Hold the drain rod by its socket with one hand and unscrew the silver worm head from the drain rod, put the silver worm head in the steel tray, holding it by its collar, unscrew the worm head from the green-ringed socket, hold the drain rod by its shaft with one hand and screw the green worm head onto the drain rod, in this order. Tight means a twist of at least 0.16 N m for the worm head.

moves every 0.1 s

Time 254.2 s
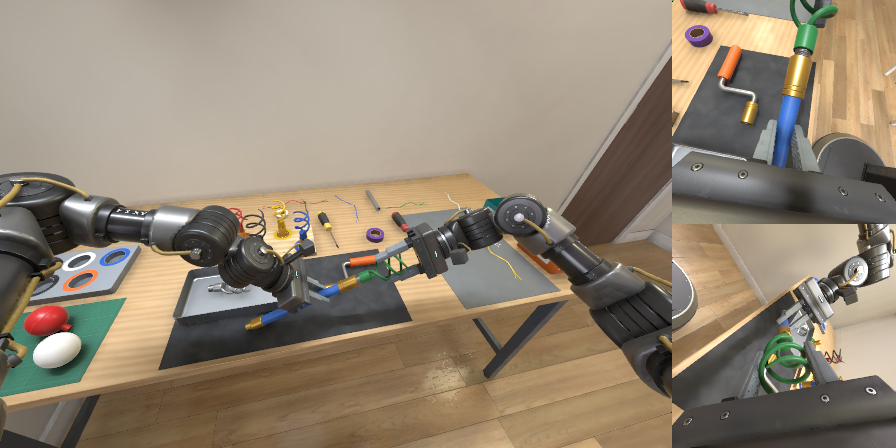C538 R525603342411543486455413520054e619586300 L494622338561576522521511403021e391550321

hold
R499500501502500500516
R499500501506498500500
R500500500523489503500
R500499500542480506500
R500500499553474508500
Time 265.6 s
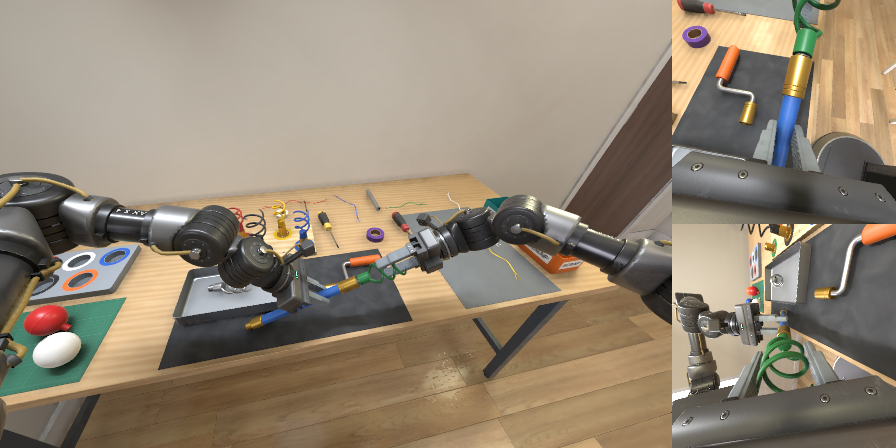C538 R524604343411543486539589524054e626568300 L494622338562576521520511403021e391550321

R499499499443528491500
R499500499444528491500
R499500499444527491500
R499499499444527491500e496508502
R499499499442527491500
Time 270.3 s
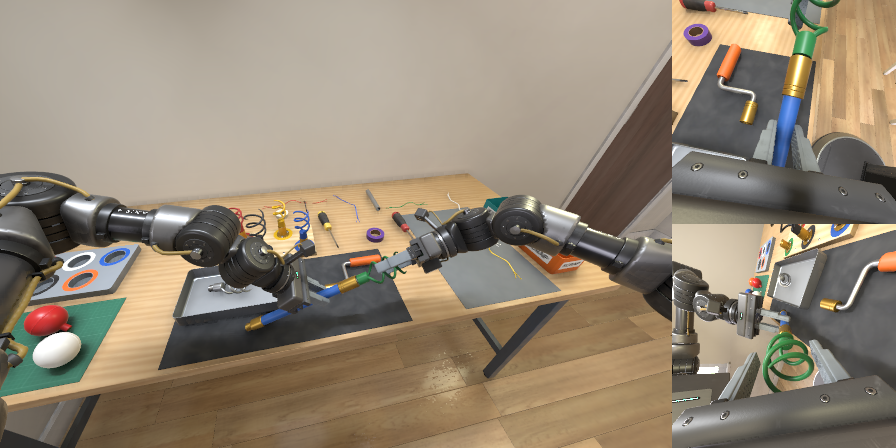C538 R524604342411543486529578556070e627567300 L494622338561576522521511403021e392550321

R500500500462518494500
R499499500452523493500
R499499500450525492500
R499500499449525492500e498508500
R499499499449525492500
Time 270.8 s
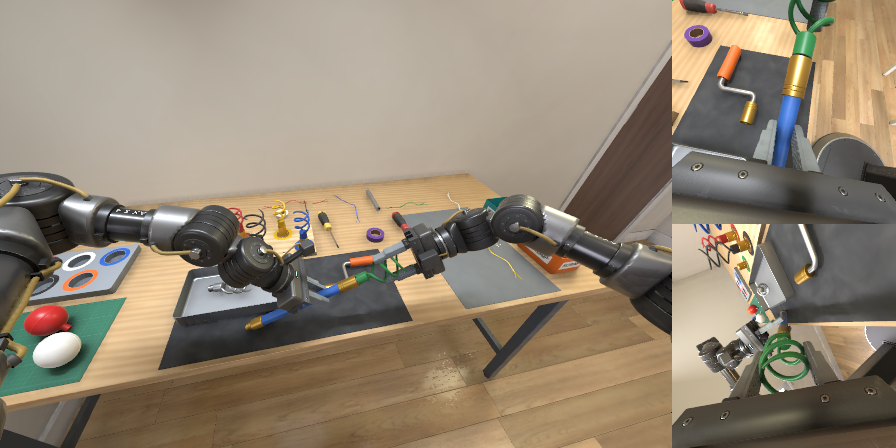C538 R524604343411543486546585473053e625571300 L494622338561576522521511403021e391550321

R499499499449525492500
R499499499450524492500
R499500499450524492500
R499500500450525492500
R499500500449525492500
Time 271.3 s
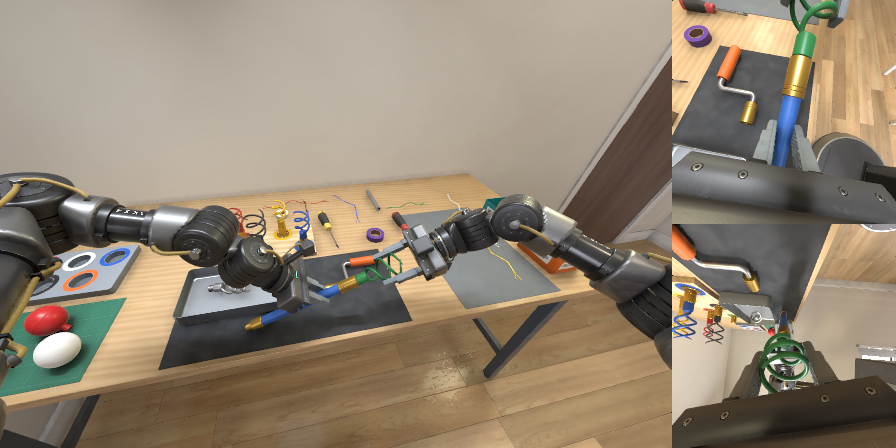C538 R524604342411543486525520405053e624577300 L494622338561576522521511403021e391550321

R499499500450525492500
R499499500450525492500
R499500500450525492500
R499500500450525492500e497508499
R499500500451525492500
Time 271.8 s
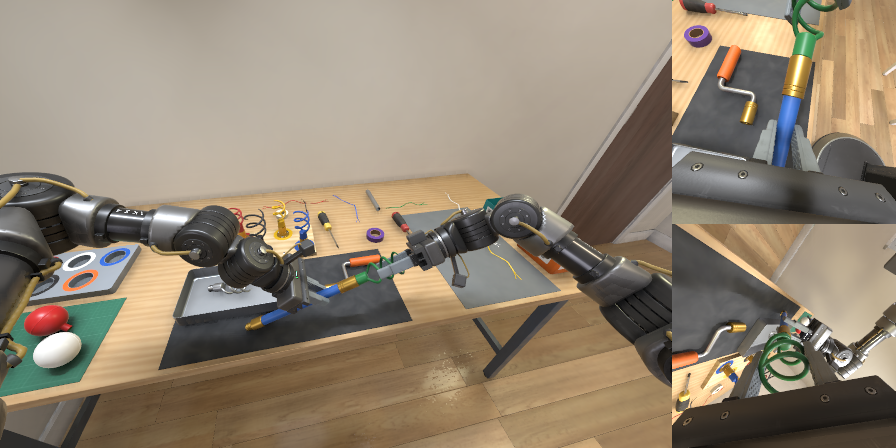C538 R524604342411543485482437424052e621582300 L494622338561576522521511403021e391550321

R499500500454523493500
R499500500460520493500
R499500500469516495500
R499500500478512496500
R499499500488507497500
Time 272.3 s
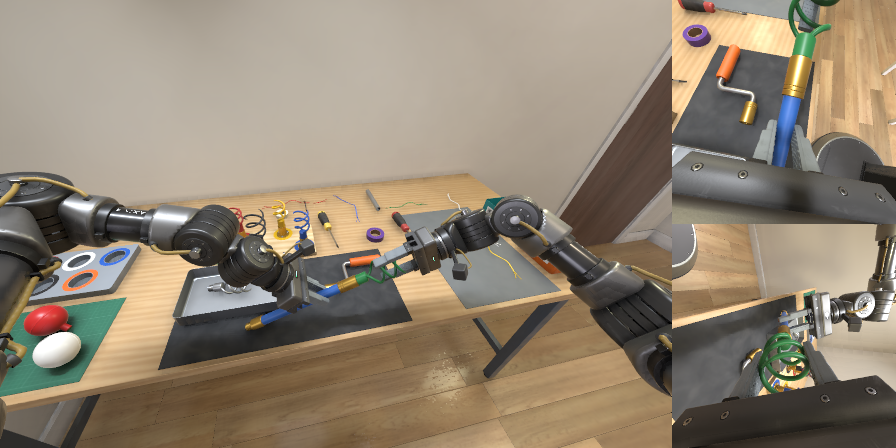C538 R523604342411543486460410484052e619585300 L494622338561576521521510403021e391550321

hold
hold
hold
R500500500499501499525
R501500500
R501499500
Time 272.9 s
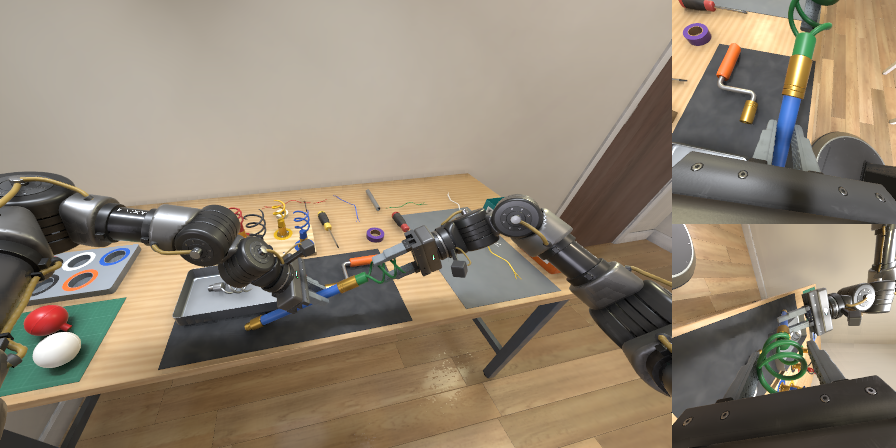C538 R524604342411543486458410489069e619585300 L493622338561577522521511403021e391550321

R503498500
R510495501500500500500
R519491502
R531485504
R540480506e522470492
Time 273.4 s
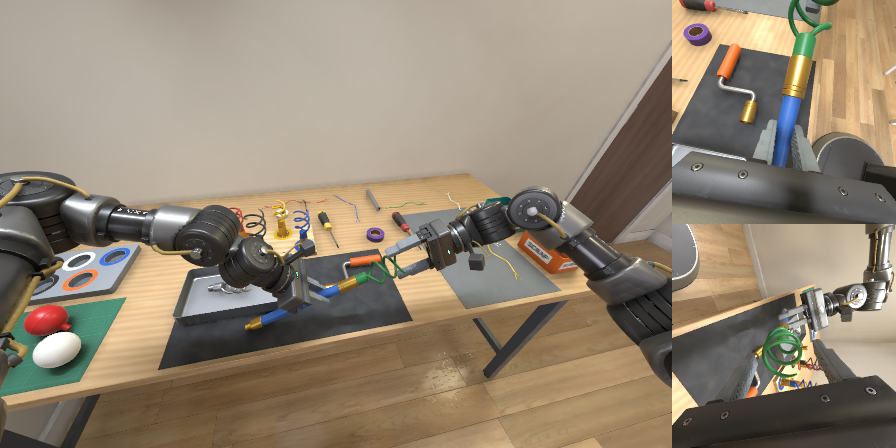C538 R533599344411543486458410489077e623582299 L494622338561576522521511403021e392550321

R545477507e524463491
R546477507e522461490 L500500500500500500500
R541480505e517466492 L502507500497501504500
R535483505e513468493 L505516500494502509500
R527487504 L508524500492503513500
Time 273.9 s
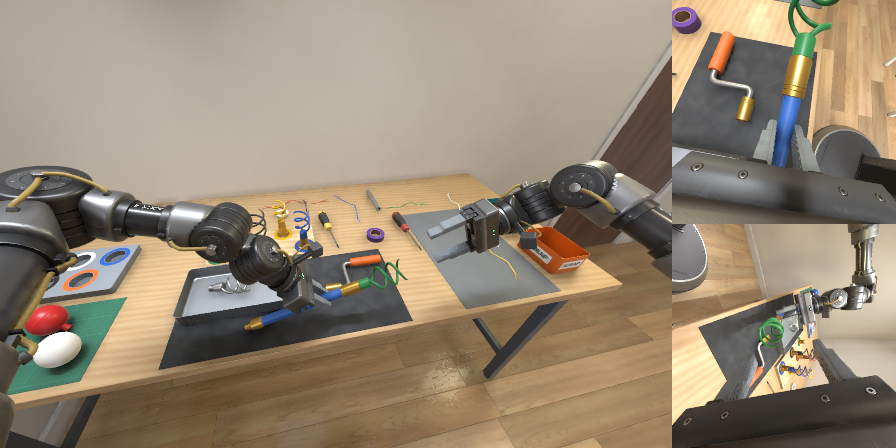C538 R553589347411543486458410489077e633564295 L495627338554582516519507402021e397549324

R519491503 L508527500491503515500
R510495501 L506525500493502514500
L503523500495501513500
L501519499496500511500
L501515500497500509500
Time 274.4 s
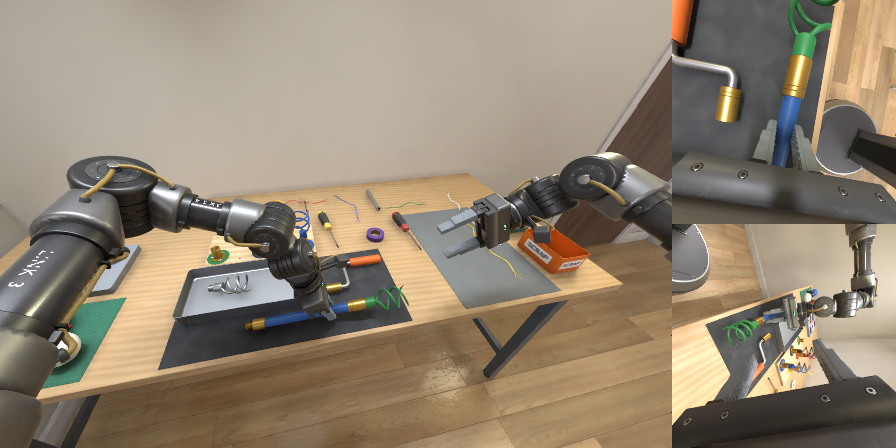C538 R557588348411543486458410489077e634560294 L497639338533594505516500401021e417549330

L501510500499500507500
L501506499499500504500
L500502499500500502500
hold
hold
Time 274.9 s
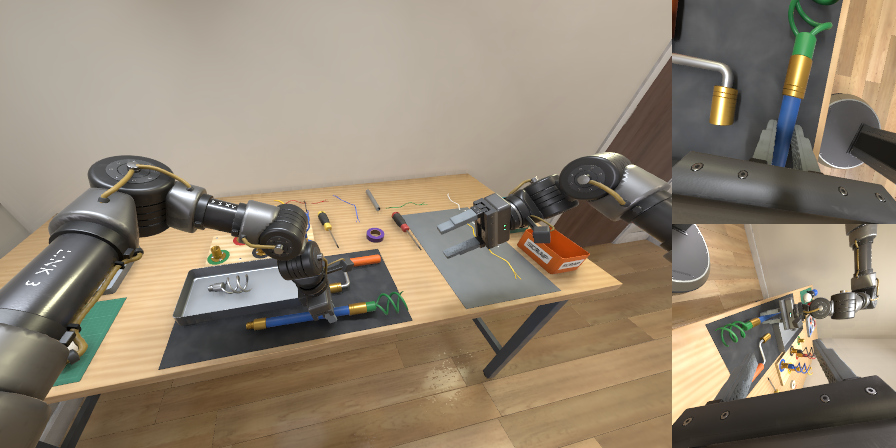C538 R557588348411543486458410489077e634560294 L498642339528596505516500401021e422549332

hold
hold
L499502499499500501525
L499501499
hold
L500497500
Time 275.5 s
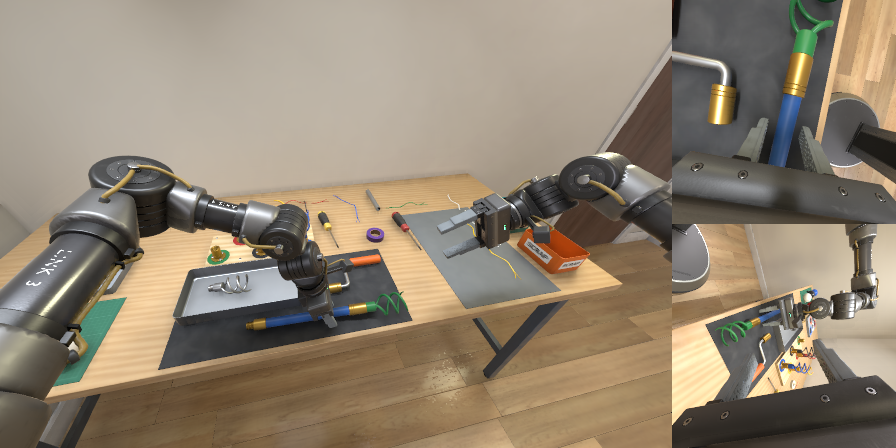C538 R557588348411543486458410489077e634560294 L497642338528596504516499401046e423549332

L498491500
L495482499
L491470499
L488461499e486468493
L488457498
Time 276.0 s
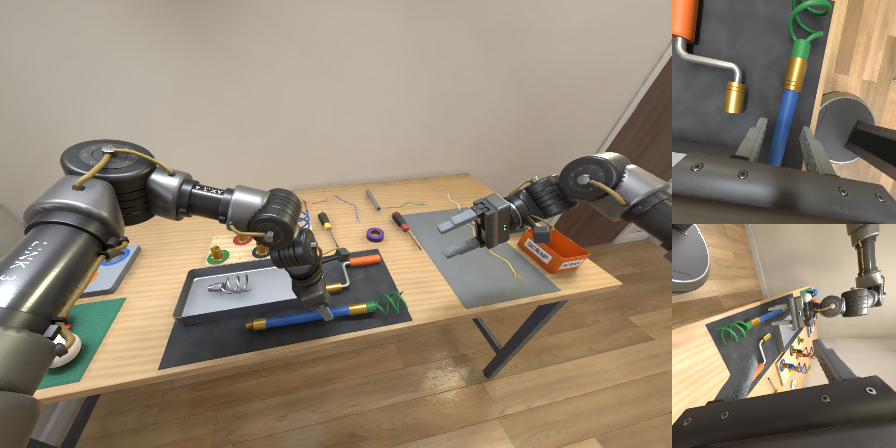C538 R557588348411543486458410489077e634560294 L494631338528596504516500401046e419540330

L488457498
L489461498
L490468498
L493477499
L496484500
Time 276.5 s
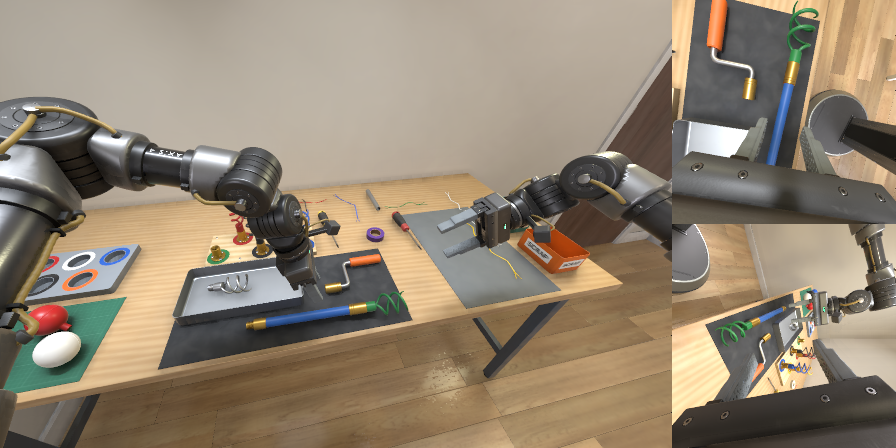C538 R557587348411543486458410489077e634560294 L489613337528596504516500401046e412528326

L498491500
hold
hold
hold
hold
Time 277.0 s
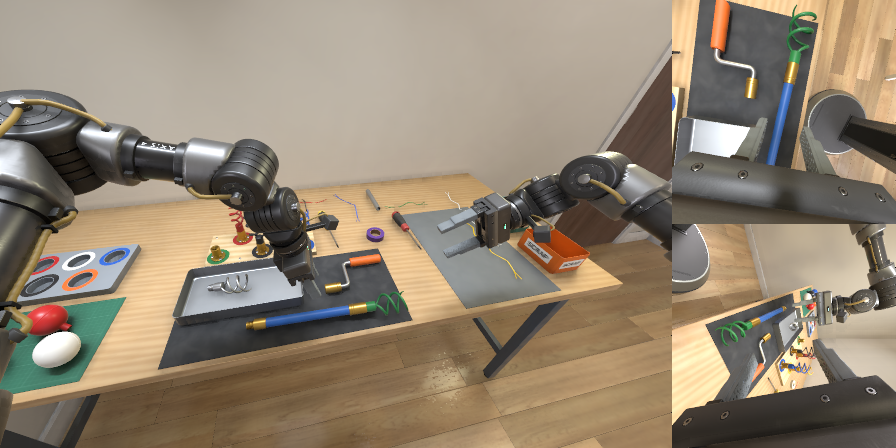C538 R557587348411543486458410489077e634560294 L489611337527596504516500401046e411526325

hold
hold
hold
hold
hold
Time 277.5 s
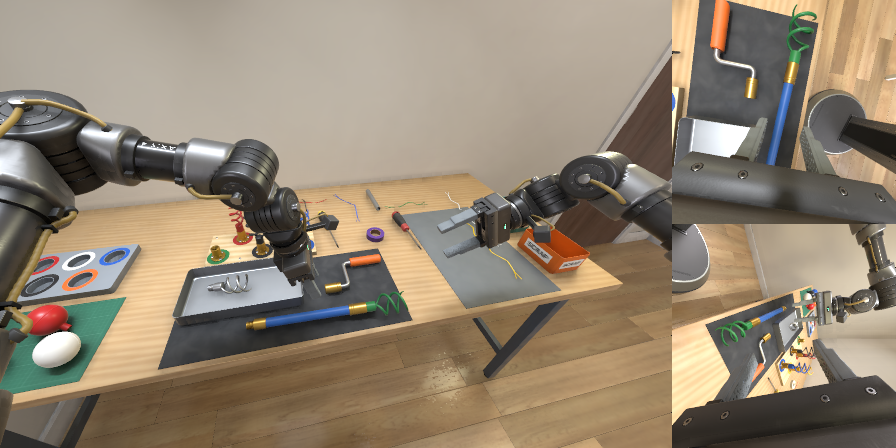C538 R557587348411543486458410489077e634560294 L489611337527596504516499401046e411526325

done
